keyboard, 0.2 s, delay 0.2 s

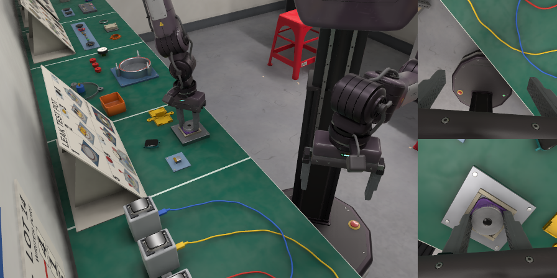R -101 680 920, 0 100 -1, -90 0 43, 42. L 223 529 485, 0 100 0, -96 0 28, 110. Base. Camera 1517, -3 63 78, 100 5 0

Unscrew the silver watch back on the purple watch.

R> q24 x10
